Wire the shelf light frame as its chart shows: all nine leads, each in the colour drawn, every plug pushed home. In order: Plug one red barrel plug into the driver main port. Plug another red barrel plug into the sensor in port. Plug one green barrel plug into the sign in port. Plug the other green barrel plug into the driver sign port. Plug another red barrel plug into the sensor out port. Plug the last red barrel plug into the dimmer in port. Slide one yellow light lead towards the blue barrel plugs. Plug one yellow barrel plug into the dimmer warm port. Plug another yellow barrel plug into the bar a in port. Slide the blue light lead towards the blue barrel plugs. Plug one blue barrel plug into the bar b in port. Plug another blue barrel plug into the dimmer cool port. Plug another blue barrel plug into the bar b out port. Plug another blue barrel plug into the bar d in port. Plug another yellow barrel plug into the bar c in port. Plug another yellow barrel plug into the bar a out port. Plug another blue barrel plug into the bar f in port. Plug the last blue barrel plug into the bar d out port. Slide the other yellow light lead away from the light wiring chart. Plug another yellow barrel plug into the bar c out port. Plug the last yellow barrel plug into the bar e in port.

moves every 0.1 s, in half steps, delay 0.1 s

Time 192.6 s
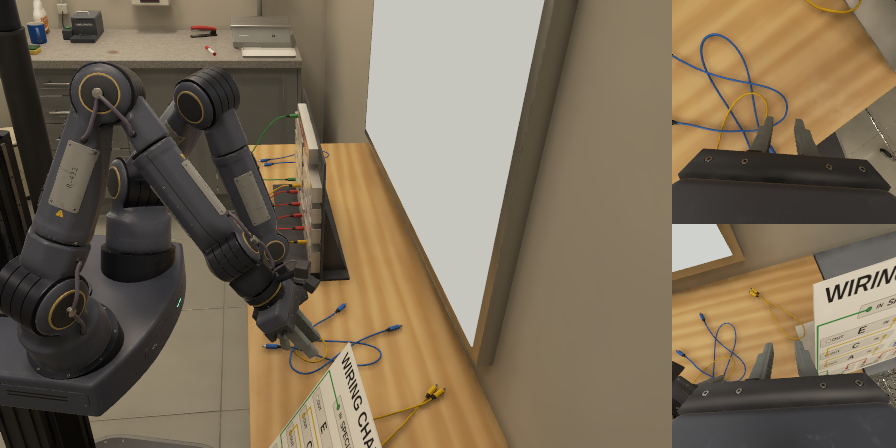C532 R498691452559581498494502400030e415584474 L485726494523596484444500417030e446597510

R511508523502486500500 L494470525494454485500
R506506515502490500500 L493478519494466489500e509486549
R503504510502494500500 L494486511497478492500e509494533
L497494507499490496500e504498514
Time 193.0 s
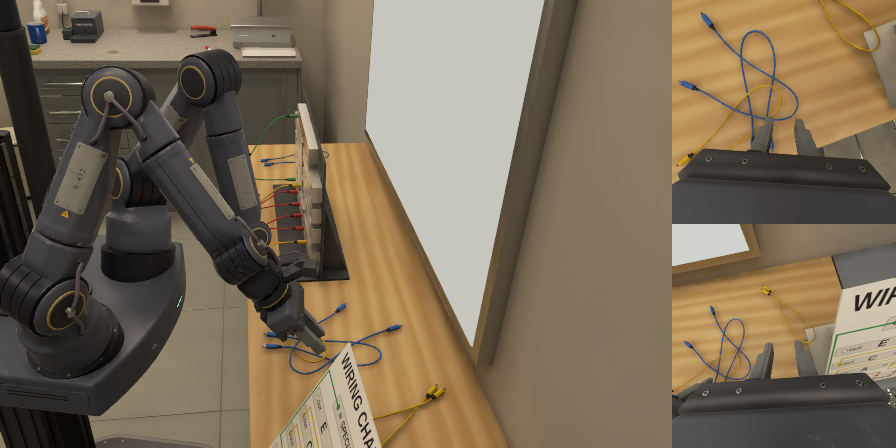C532 R500693457559581505504503400030e419586475 L484720499536593489471499404030e445591521

L498498500
R498498500
hold
hold
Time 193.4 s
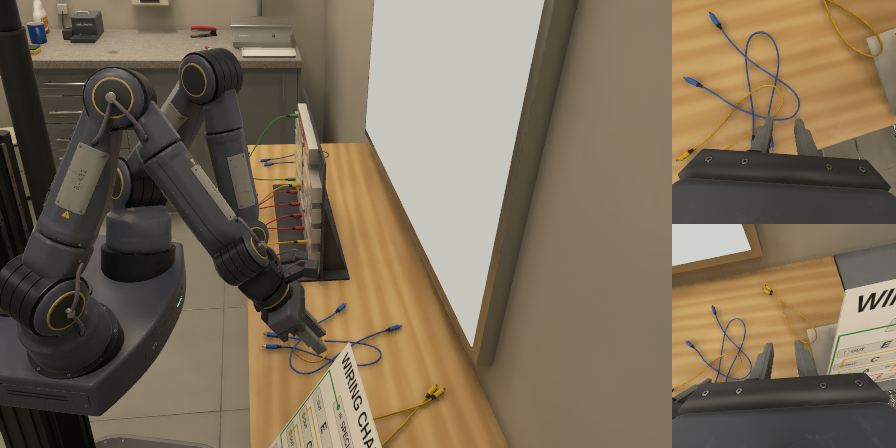C532 R500693457559581505504504400030e419586475 L484720499537592490474500404030e446591522

hold
L498500500
hold
hold
L498500500
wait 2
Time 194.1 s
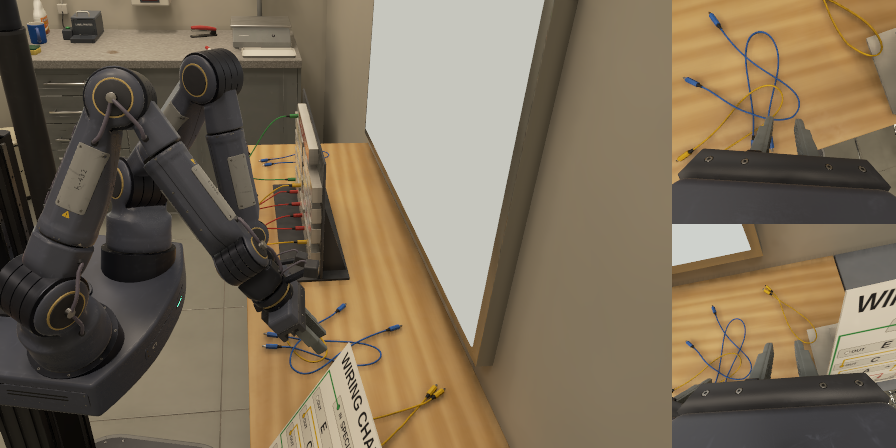C532 R500693457559581505504503400030e419586475 L484720499537592490474500404030e446591523

B501499505
B503498518
B507496536
B510494552
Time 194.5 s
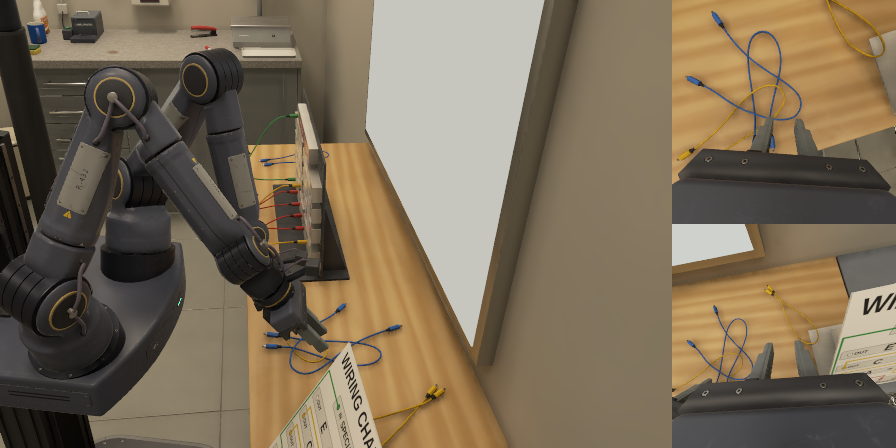C532 R501693459559580507507504400030e420586475 L484720501537592491476500403030e446591524

B511493560
B511493558
B509494550
B507496537
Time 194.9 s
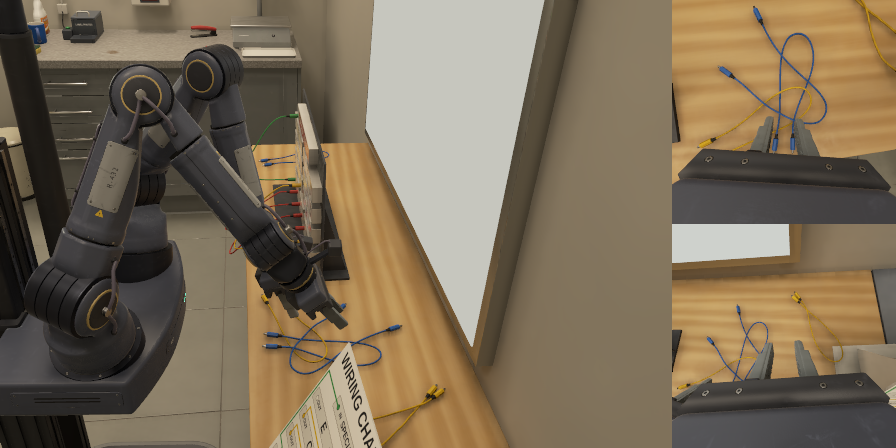C532 R510693474557581515521504402030e427586479 L486720513538592496490500401030e445591531

B503498517
hold
hold
hold
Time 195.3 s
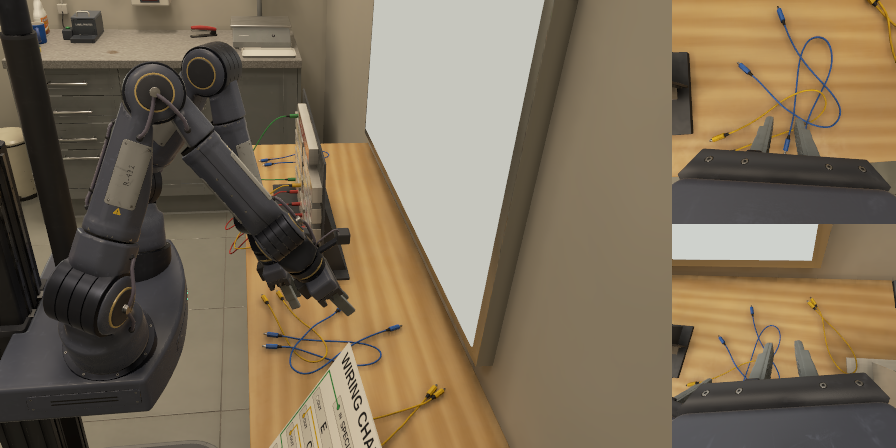C532 R513693484556581520529503404030e430586481 L487720521538592499498500400030e444591534

hold
R515508508500496498500 L496512518500490496500
R534518518502492498500 L496526536501476490500
R559532535502484498500e561542527 L505536551502462482500
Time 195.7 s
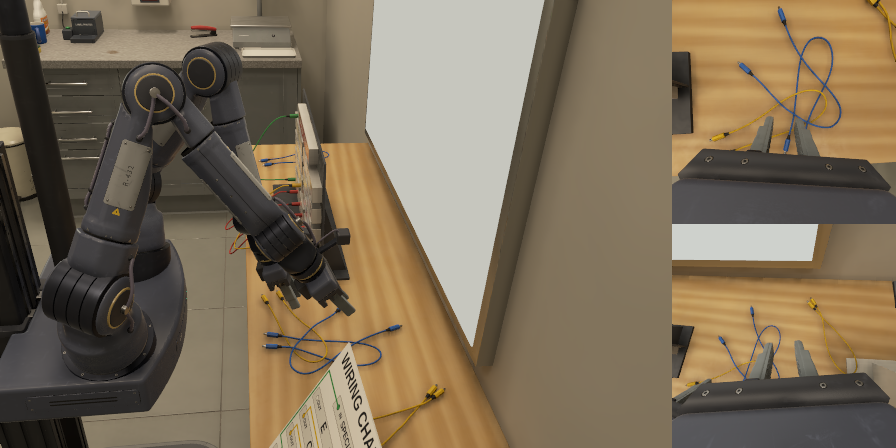C532 R513693484556580520529503404030e431587482 L487720521539592500499500400030e446592537

R575542546504474500500e582556525 L516540556502450478500
R583548555504466502500e593566514 L535532550504444478500
R584550557506460505500e596574502 L554520540508440479500
R577544551505456507500e591574494 L574502524510442481500
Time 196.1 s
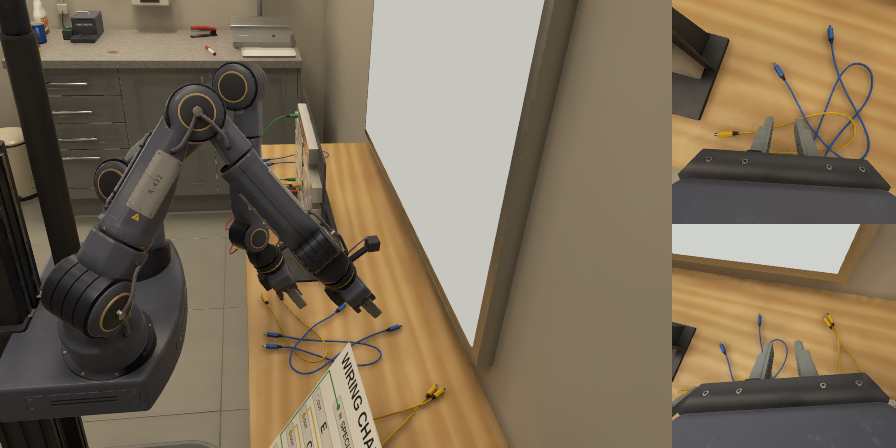C532 R529702494551580532546506411030e447598487 L490729533549586518535500406030e458603542

R562534541503454506500e580570489 L583490511510448483500e517528454
R539522528504464504500 L570486504509460489500
R520512516502476504500 L548488499507472495500
R505502507500488502500 L522490498502486496500
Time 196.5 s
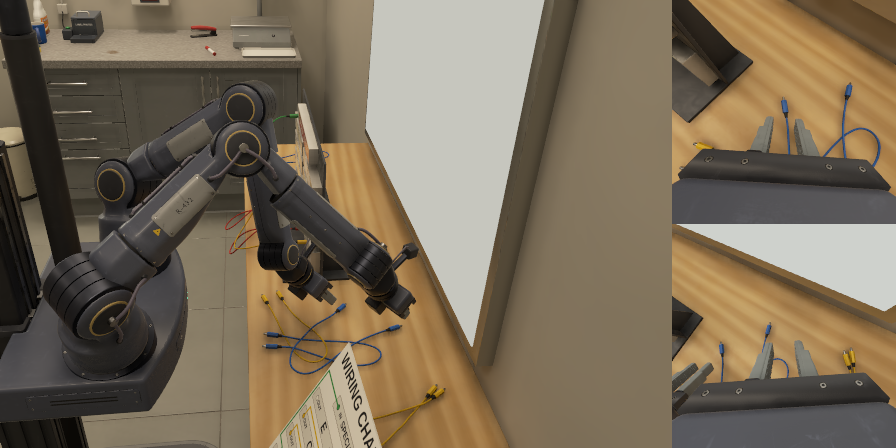C532 R543711503535581547570511429030e463612485 L506729537547578542567500426030e462609533

hold
hold
hold
hold
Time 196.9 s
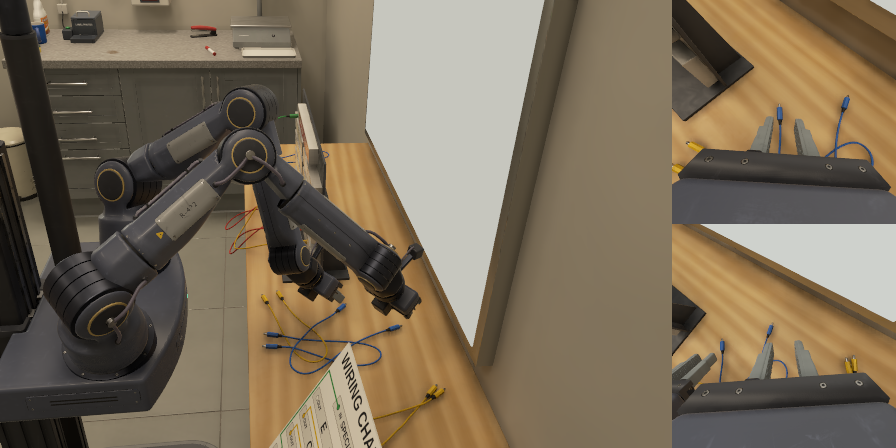C532 R544711504532582549574511433030e465614485 L509728537545577546572500430030e462610532

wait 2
R498498502
hold
L498498502
hold
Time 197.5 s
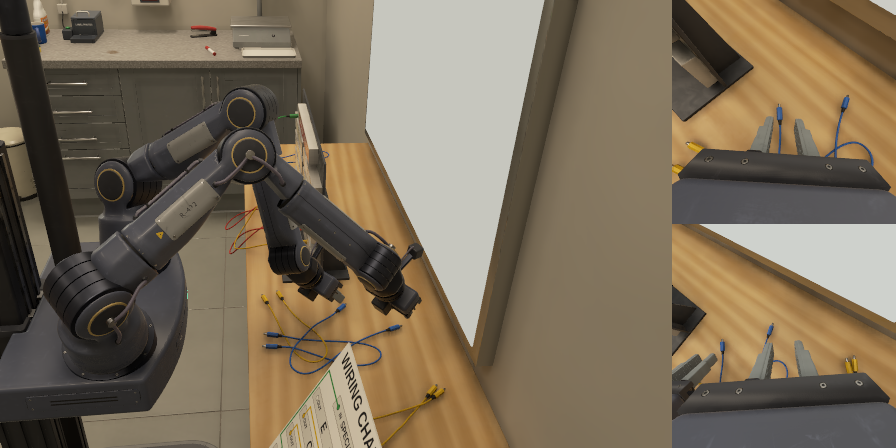C532 R544711505532581549573511433030e464614485 L509728537545577546571500430030e462610532

hold
L505514509500496500500
L510528517500490500500
L513540526500488500500
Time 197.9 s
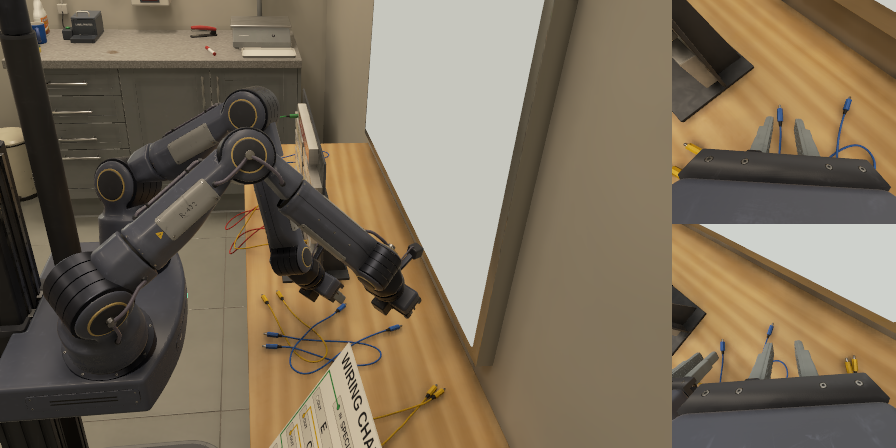C532 R544711504532581549573511433030e464614485 L510730538544577547573500432030e463611532

L513544526500488500500
L510540521500490500500
L507530513500492500500
L503524508
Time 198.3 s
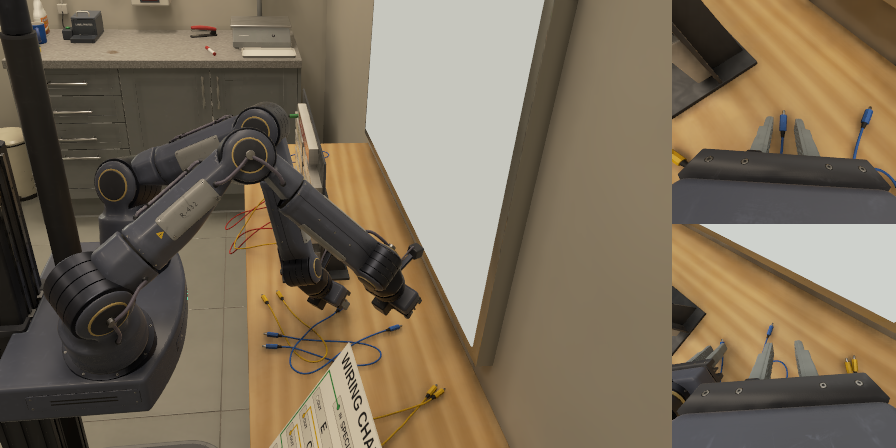C532 R544711505532582548573511433030e464614485 L513738543540577550578500438030e468619533

L503520506500498500470
hold
hold
L498498500
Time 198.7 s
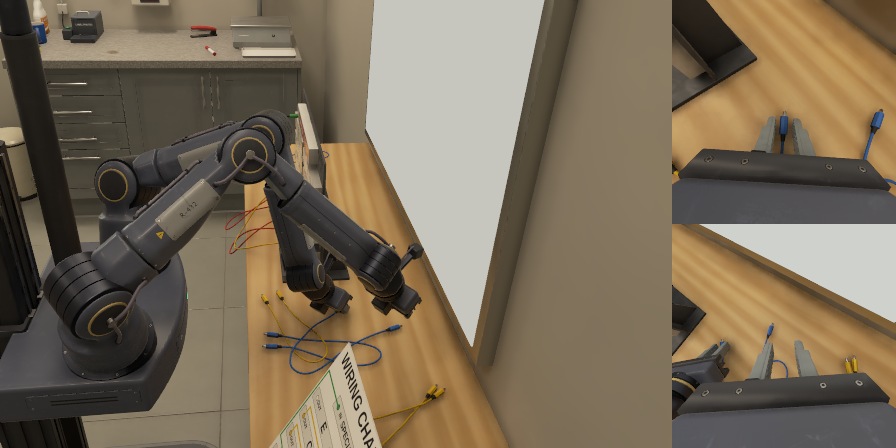C532 R544711505532582549573511433030e464614485 L514742544539577551579500439016e470623533

hold
hold
R498500502 L496496500500502500500
R497510514500508498500 L494480501500508498500
R495520530498518496500 L494460503498516496500
